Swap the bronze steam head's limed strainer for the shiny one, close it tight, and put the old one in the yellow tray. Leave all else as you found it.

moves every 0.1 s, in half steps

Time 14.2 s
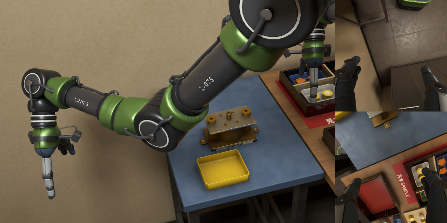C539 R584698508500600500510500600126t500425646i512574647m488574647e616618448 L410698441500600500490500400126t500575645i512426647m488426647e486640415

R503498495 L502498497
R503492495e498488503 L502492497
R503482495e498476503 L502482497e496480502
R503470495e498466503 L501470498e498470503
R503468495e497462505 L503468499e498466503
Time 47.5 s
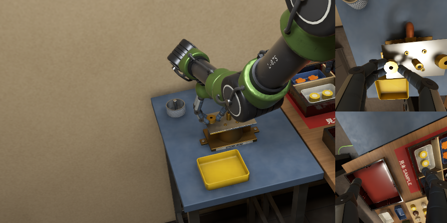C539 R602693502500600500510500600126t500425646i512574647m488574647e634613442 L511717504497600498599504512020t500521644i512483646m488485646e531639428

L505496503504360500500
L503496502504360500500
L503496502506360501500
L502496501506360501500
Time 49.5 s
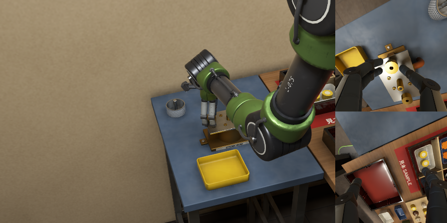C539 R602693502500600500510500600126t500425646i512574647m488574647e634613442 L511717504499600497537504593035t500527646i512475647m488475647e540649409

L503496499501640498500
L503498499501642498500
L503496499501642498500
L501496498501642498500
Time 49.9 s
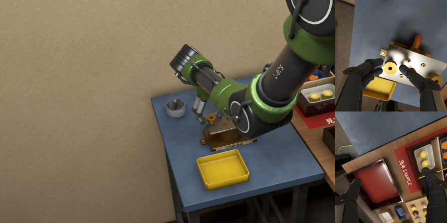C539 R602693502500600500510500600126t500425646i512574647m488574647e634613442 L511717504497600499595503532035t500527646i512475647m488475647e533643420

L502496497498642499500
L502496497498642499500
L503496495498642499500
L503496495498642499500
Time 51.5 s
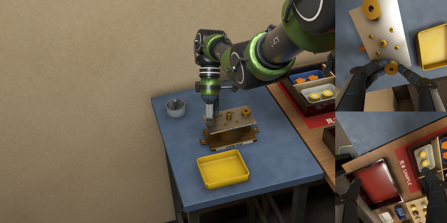C539 R602693502500600500510500600126t500425646i512574647m488574647e634613442 L511717504500600503493503400020t500521646i512486646m488482647e536630441

L502496497500360500500i500509497
L502496497500358500500
L502494497501358498500t500485495m500513496
L503494495501358498500
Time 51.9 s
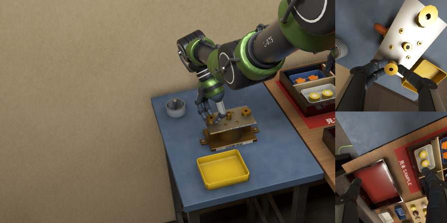C539 R602693502500600500510500600126t500425646i512574647m488574647e634613442 L511717504497600502570503429019t500520645i512486646m488482647e530628441

L503494495501358498500
L503496495501358498500
L505496496502360497500
L505496496502360497500
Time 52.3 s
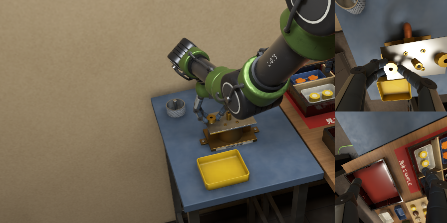C539 R602693502500600500510500600126t500425646i512574647m488574647e634613442 L511717504496600499600504505019t500520645i512485646m488482647e530638429

L505494496503360499500
L505494496503358499500
L505494496503358499500
L504492498503358499500
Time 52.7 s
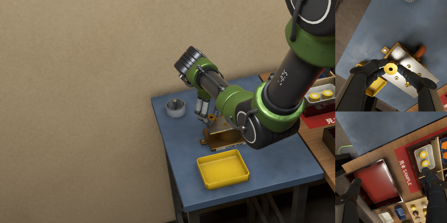C539 R602693502500600500510500600126t500425646i512574647m488574647e634613442 L511717504498600497562504579019t500520645i512485647m488482647e536646415

L504494498503362499500
L504494498504370500500
L504494500504402500500
L504494500504446500500
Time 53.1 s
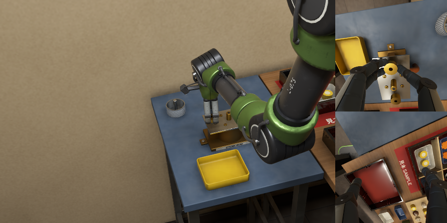C539 R602693502500600500510500600126t500425646i512574647m488574647e634613442 L511716504500600497496503600019t500520645i512485646m488482647e542650408

hold
hold
hold
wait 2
L498486496
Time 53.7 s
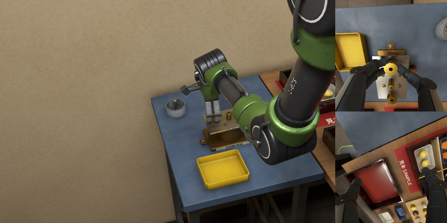C539 R602693502500600500510500600126t500425646i512574647m488574647e634613442 L511716504500600498491502600019t500520645i512485647m488482647e542650407

L490478494
L464482490
L439500485t500487495i500510495m500514494
L420526483
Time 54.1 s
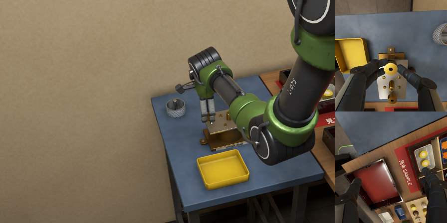C539 R602693502500600500510500600126t500425646i512574647m488574647e634613442 L506714503500600498492502600019t500520645i512485646m488482647e541650407

L416552481
L430574485
L452586488
L477580491
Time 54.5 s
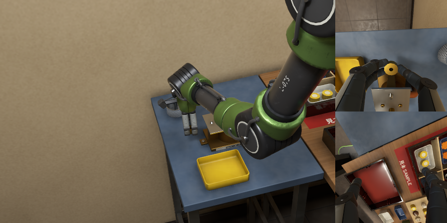C539 R602693502500600500510500600126t500425646i512574647m488574647e634613442 L493726501501600498492502600019t500520645i512486645m488483646e535648411

L492566493
L499544497
L500530496t500489497i500507498m500510497
L501514498t500496499i500502499m500504499
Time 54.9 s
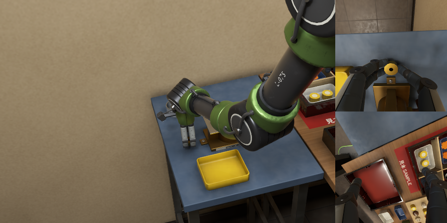C539 R602693502500600500510500600126t500425646i512574647m488574647e634613442 L492736501500600498492502600019t500520645i512486645m488483646e532646414

Lt500501500i500499500m500499500
Lt500502500i500498500m500498500
Lt500503500i500497500m500497500
Lt500504500i500496500m500496500
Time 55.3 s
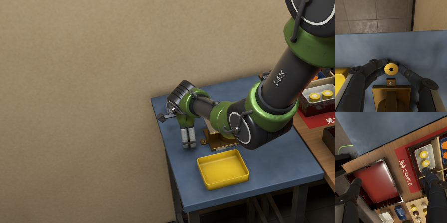C539 R602693502500600500510500600126t500425646i512574647m488574647e634613442 L491737501500600498492502600024t500523645i512483646m488480647e532646415

Lt500505500i500492500m500494500
Lt500502500
Lt500501500i500495501m500497500
Li500497501
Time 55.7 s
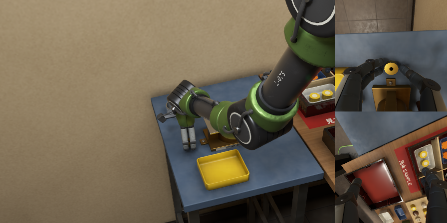C539 R602693502500600500510500600126t500425646i512574647m488574647e634613442 L492737501500600498492502600034t500527645i512476646m488475647e532646415

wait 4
L501496498
hold
hold
L501480498500502500500
L504460498
L512428500500508500500
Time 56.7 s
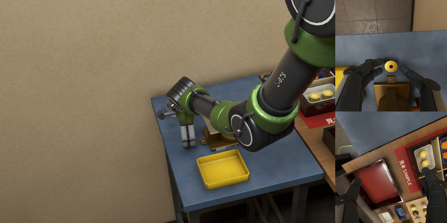C539 R602693502500600500510500600126t500425646i512574647m488574647e634613442 L492733501500600498493502600035t500527645i512475647m488474647e533646414

L526406504500516500500t500501500i500499500m500499500
L553398508500524500500
L578404513499530502500
L604426517499534502500
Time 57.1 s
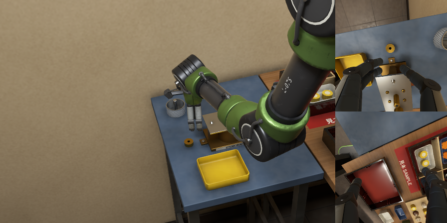C539 R602693502500600500510500600126t500425646i512574647m488574647e634613442 L501716503499600498507502600036t500527646i512474647m488474647e537649409

L619446523500536500500
L630466523499536497500
L631478526499534497500
L626488523498530499500
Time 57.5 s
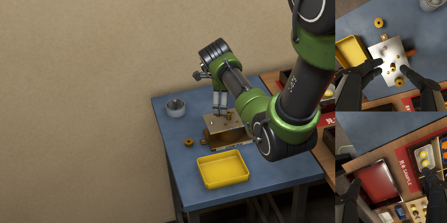C539 R602693502500600500510500600126t500425646i512574647m488574647e634613442 L523710507499600498528503596037t500528646i512474647m488474647e543650408

L615494521500526500500
L589502515501518498500
L560508508501520498500
L531508502500554500500
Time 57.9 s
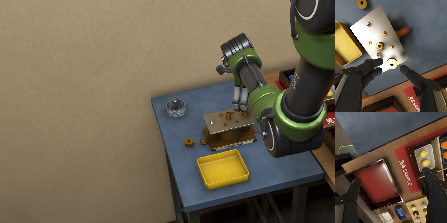C539 R602693502500600500510500600126t500425646i512574647m488574647e634613442 L538711510498600498542503591037t500528646i512474647m488474647e547650410

L514506499500596500500
L504508500500626500500
L503514499499638497500
L501518498499642497500
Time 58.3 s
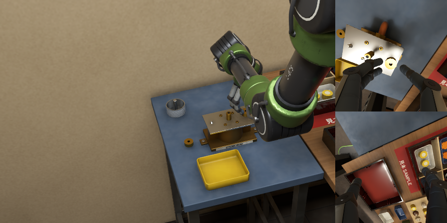C539 R602693502500600500510500600126t500425646i512574647m488574647e634613442 L539714510497600499592504539037t500528646i512474647m488474647e544646418

L501518498499642497500
L504516498501642498500
L505514496500642500500
L503510495498642499500
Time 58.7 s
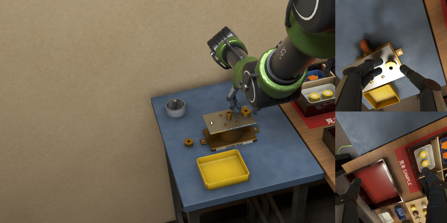C539 R602693502500600500510500600126t500425646i512574647m488574647e634613442 L539717510497600502589503455037t500528646i512474647m488474647e541637434

L502506497498642499500
L502500497498642499500
L503498495498642499500
L503494495499642502500
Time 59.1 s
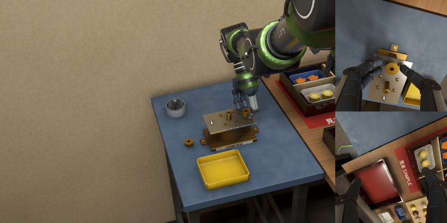C539 R602693502500600500510500600126t500425646i512574647m488574647e634613442 L538718510500600503523503403037t500528646i512474647m488474647e543626447

L503492495499642502500
L500490496499642502500
L501490494499642502500
L500492496500642500500
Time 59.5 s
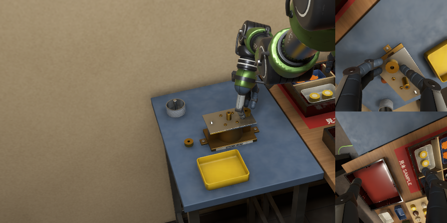C539 R602693502500600500510500600126t500425646i512574647m488574647e634613442 L538717510502600502441503419037t500528646i512474647m488474647e550630443

L500494496500642500500
L500496496499642502500
L502498497501642503500
L502498497501640503500
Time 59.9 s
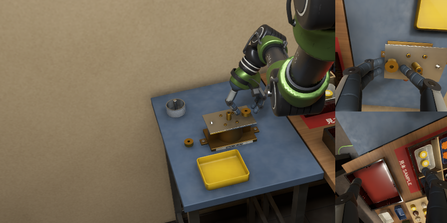C539 R602693502500600500510500600126t500425646i512574647m488574647e634613442 L538717510503600500400503493037t500528646i512474647m488474647e553641429

L502498497502640501500
L502500497502642501500
L501504498502640501500
L501504498502634501500
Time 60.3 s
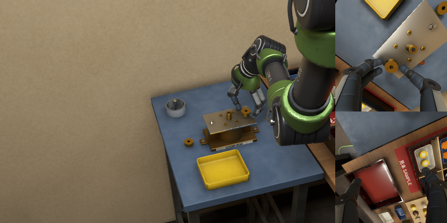C539 R602693502500600500510500600126t500425646i512574647m488574647e634613442 L539718510502600497429503571037t500528646i512474647m488474647e552648415

L501502498502624501500t500499500i500501500m500501500
L500500500503594499500t500495500i500505500m500506500
L500498500503554499500
Lt500495500i500505500m500506500
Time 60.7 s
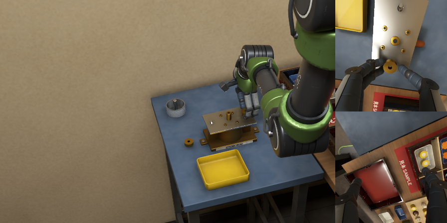C539 R602693502500600500510500600126t500425646i512574647m488574647e634613442 L538718511500600498473502596028t500523646i512478647m488478647e550650409

Lt500495500i500505500m500506500
Lt500495500i500505500m500506500
Lt500495500i500502500m500503500
Lt500495498i500505498m500505498
Lt500487495i500511496m500511496
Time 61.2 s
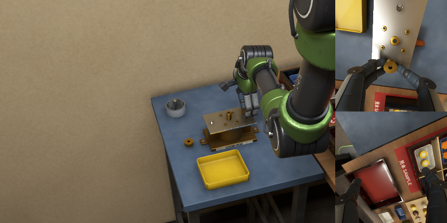C539 R602693502500600500510500600126t500425646i512574647m488574647e634613442 L539718511501600498474502597022t500520646i512481647m488482647e550650409

Lt500480490i500516493m500516493
Lt500479491i500516494m500516494
Li500517494m500517493
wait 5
L500496496
hold
hold
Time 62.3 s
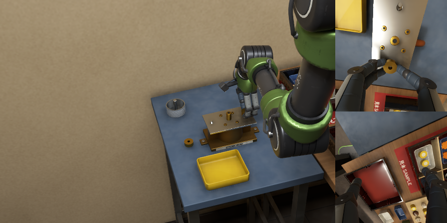C539 R602693502500600500510500600126t500425646i512574647m488574647e634613442 L539718511501600498474502597020t500519645i512482646m488482646e550650409

L500496496500460500500
L500496496500420500500
L501496494499384502500
L501496494499370502500
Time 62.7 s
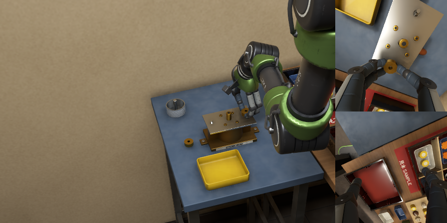C539 R602693502500600500510500600126t500425646i512574647m488574647e634613442 L538718510502600497441503580020t500519645i512482646m488483646e551649411

L501496494501362503500
L501496494501360503500
L503496495501358503500
L503496495499358502500
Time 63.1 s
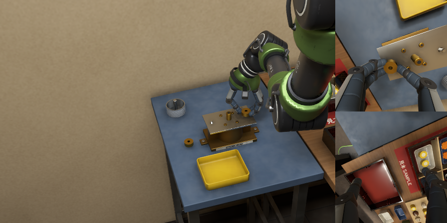C539 R602693502500600500510500600126t500425646i512574647m488574647e634613442 L538718510503600500401503510020t500520645i512482646m488483646e553644423

L503496495499360502500
L503496495499360502500
L505496496498360499500
L505496496498360499500
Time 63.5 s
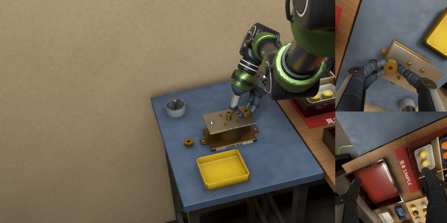C539 R602693502500600500510500600126t500425646i512574647m488574647e634613442 L538718510502600502427503432020t500520645i512483646m488483646e551634438

L506496497498360499500
L506496497498360499500
L506496497498360499500
L505496499500360500500
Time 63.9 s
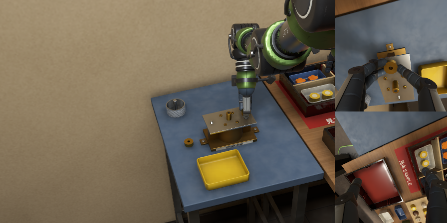C539 R602693502500600500510500600126t500425646i512574647m488574647e634613442 L538718510499600503502503400020t500520645i512483646m488483646e546626447

L505496499500358500500
L505496499501358498500
L504496500501360498500
L504496500501360498500
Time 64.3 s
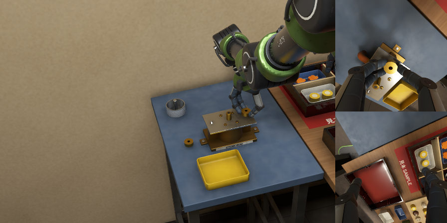C539 R602693502500600500510500600126t500425646i512574647m488574647e634613442 L538718510497600501576503435020t500520645i512483646m488483646e541632440

L504496500501360498500
L503496502503358499500
L503496502503360499500
L502496501503360499500
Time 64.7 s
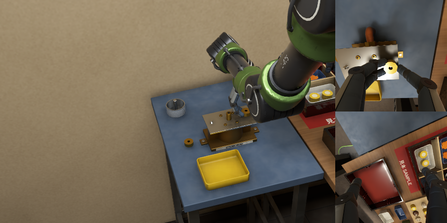C539 R602693502500600500510500600126t500425646i512574647m488574647e634613442 L539718510497600499599503515020t500520645i512483646m488483646e542642425

L502496501503360499500
L502496501503360499500
L500496500502366501500
L500496500502372501500
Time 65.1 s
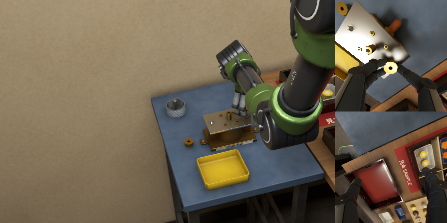C539 R602693502500600500510500600126t500425646i512574647m488574647e634613442 L539718510499600497555504584020t500520645i512483646m488483646e546649413

L500496500503394502500t500488496i500508497m500509497
L501496498504428500500t500499500i500501500m500501500
L501496498502462501500t500501500i500499500m500499500
Lt500503500i500498500m500498500
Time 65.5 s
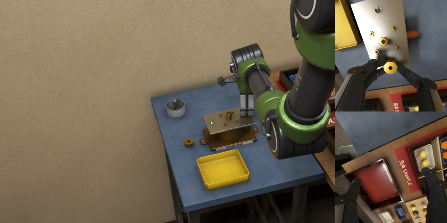C539 R602693502500600500510500600126t500425646i512574647m488574647e634613442 L538718510500600498507502600023t500521645i512481647m488481647e549650408

L501498498500496500500t500503500i500497500m500497500
Lt500505500i500494500m500495500
Lt500503500m500494499
Lt500502500m500496500
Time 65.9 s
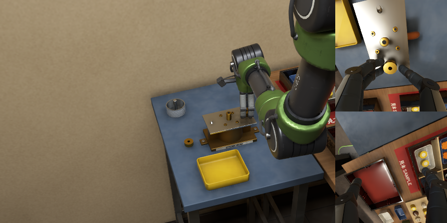C539 R602693502500600500510500600126t500425646i512574647m488574647e634613442 L538718511500600498505502600032t500525645i512476647m488476647e549650408

Lt500501500m500498500
hold
L504500498
hold
hold
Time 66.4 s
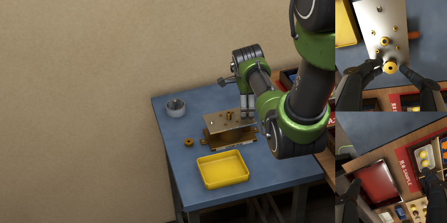C539 R602693502500600500510500600126t500425646i512574647m488574647e634613442 L539718510500600498505502600034t500526645i512475647m488474647e549650409

hold
L502496497499538502500
L502494497499578502500
L502494497500612500500
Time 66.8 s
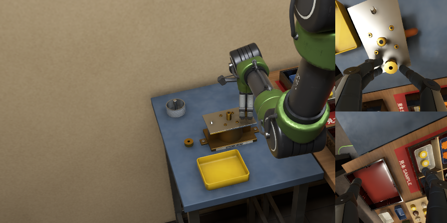C539 R602693502500600500510500600126t500425646i512574647m488574647e634613442 L539718510499600497524503597034t500526645i512475647m488474647e548650409

L501494498501628498500
L503494499501636498500
L503494499501640498500
L503494499501640498500
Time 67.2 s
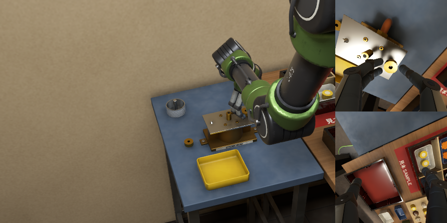C539 R602693502500600500510500600126t500425646i512574647m488574647e634613442 L539717510497600498586503550035t500526645i512475647m488474647e544646418

L501496498500640500500
L502496497498640499500
L502498497498640499500
L502500497498640499500
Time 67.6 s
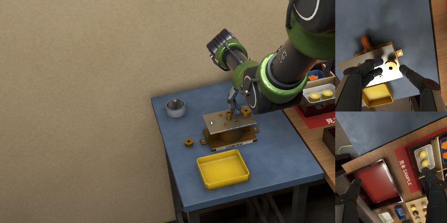C539 R602693502500600500510500600126t500425646i512574647m488574647e634613442 L539717510497600501595503468035t500526645i512475647m488474647e541637433

L502500497498640499500
L503500495498640499500
L503498495499640502500
L503496495499640502500
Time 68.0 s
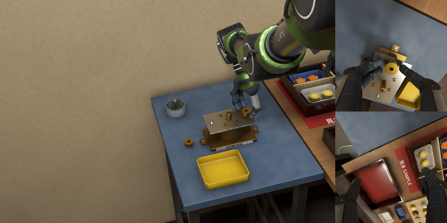C539 R602693502500600500510500600126t500425646i512574647m488574647e634613442 L538718510499600503538503407035t500526645i512475647m488474647e543627446

L503494495499640502500
L503492495497640501500
L501492494499640502500
L500492496500640500500
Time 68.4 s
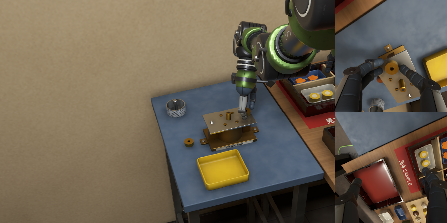C539 R602693502500600500510500600126t500425646i512574647m488574647e634613442 L539718510501600502455503411035t500526645i512475647m488474647e550630444

L500494496499640502500
L502494497499640502500
L502496497501640503500
L502498497502640501500
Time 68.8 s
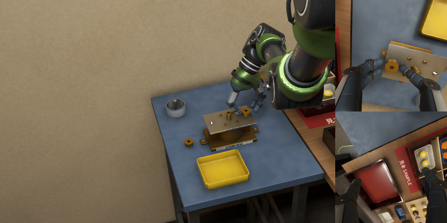C539 R602693502500600500510500600126t500425646i512574647m488574647e634613442 L539717510503600500403503475035t500526645i512475647m488474647e553640430

L500500496502640501500i500501500m500501500
L500500496500640500500t500495500i500505500m500505500
L500502496501638503500
L501502498502634501500i500505500m500505500
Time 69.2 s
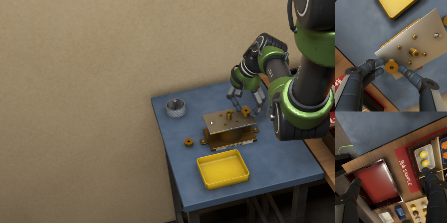C539 R602693502500600500510500600126t500425646i512574647m488574647e634613442 L539717510502600497418503557028t500523645i512478647m488478647e552648415

L503500499502630501500t500501500i500506500m500505500
L502498501503610499500t500501500i500505500m500505500
L502498501503568499500i500506500m500505500
L500498500503514499500i500501500m500505500
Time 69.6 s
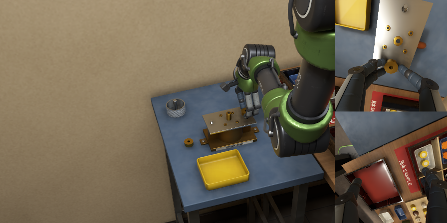C539 R602693502500600500510500600126t500425646i512574647m488574647e634613442 L539718510501600497471503596025t500524646i512481648m488483647e550650409

L501498498500456500500i500502499m500502500
L499500497500410500500t500495498i500507497m500504498
L501500498500380500500t500489496i500511496m500508496
L499498497501366503500t500484494i500513495m500511495
